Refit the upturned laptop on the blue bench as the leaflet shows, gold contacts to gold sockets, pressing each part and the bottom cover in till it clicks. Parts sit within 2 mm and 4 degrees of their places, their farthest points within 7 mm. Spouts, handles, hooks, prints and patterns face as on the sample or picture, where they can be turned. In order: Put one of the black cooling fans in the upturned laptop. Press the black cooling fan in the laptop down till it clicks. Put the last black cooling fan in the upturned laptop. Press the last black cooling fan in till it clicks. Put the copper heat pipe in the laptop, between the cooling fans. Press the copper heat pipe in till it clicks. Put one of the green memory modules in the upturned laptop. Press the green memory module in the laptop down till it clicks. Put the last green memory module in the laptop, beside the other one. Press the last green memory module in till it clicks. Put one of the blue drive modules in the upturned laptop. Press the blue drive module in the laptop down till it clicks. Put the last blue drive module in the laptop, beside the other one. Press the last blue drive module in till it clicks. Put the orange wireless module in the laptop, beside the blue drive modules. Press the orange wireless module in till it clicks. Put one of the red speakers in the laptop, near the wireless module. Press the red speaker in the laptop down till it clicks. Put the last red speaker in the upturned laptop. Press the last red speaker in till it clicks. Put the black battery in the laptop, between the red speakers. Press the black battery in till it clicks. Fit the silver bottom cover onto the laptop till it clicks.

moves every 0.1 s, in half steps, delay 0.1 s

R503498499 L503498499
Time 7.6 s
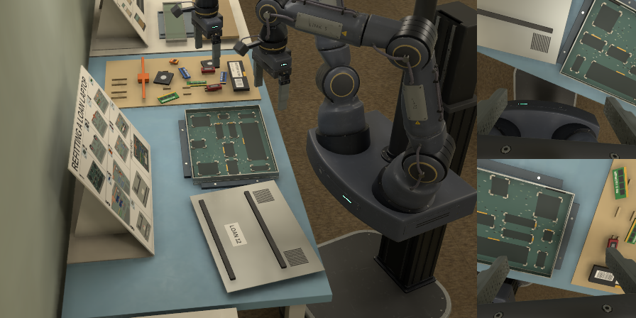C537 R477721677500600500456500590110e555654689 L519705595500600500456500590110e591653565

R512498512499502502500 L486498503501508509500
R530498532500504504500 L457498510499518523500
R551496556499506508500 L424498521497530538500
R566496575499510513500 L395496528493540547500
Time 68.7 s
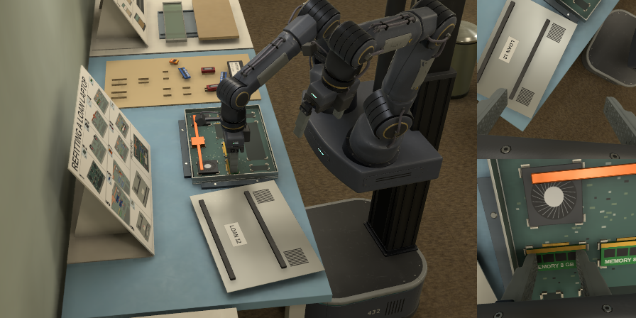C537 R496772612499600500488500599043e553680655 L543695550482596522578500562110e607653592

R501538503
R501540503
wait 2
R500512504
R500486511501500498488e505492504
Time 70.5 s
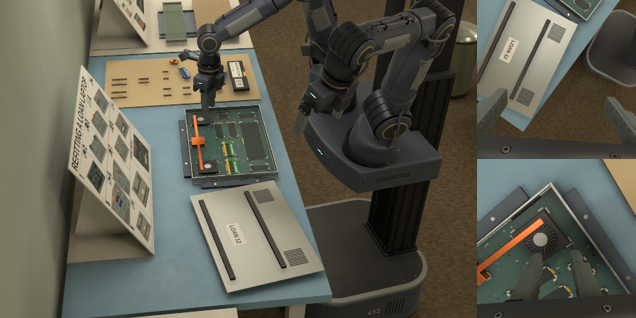C537 R476764679496600498549503587031e544663680 L542695550482596522578500562110e607653592

R462494627497544501500
R463496625497542501500
R464496624497542501500
R464496624497542503500
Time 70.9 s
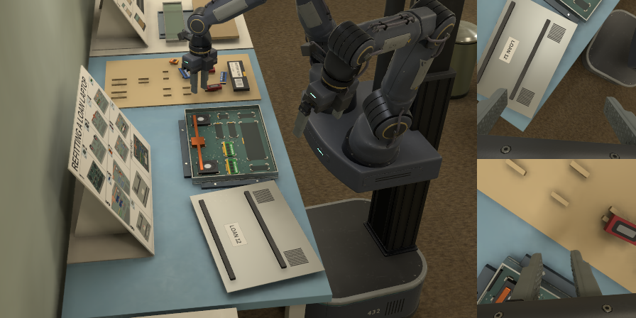C537 R468763702495600497571506570031e537662687 L542695550482596522578500562110e607653592

R463496625497542503500e448516541
R462496627497540501500
R465496615497534501500
R469496606499526502500
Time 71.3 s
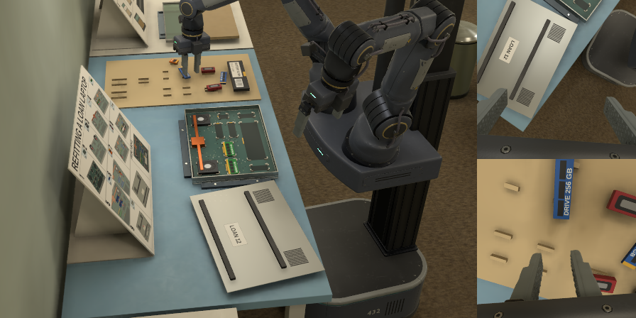C537 R460762728493600496588508546031e526665696 L542695550482596522578500562110e607653592

R477496581499516502500
R485498557500508500500
R494498526
hold
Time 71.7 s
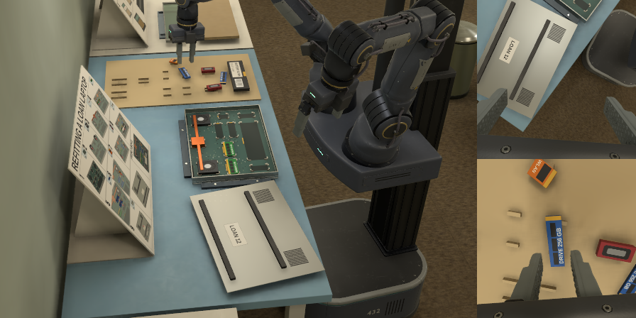C537 R456761743493600496593508536031e519669705 L542695550482596522578500562110e607653592

hold
hold
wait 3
R503500499
hold
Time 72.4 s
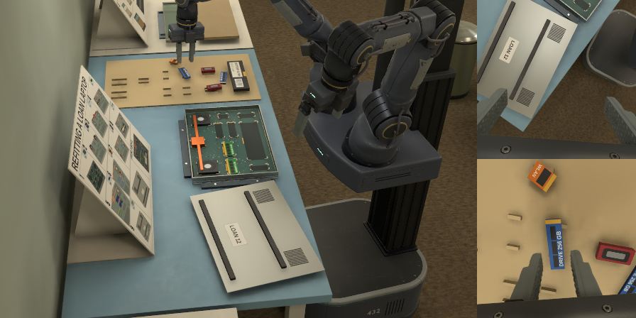C537 R456761743493600497593508537031e518669705 L542695550482596522578500562110e607653592

hold
hold
R498512499502500496500
R496526498503500493500
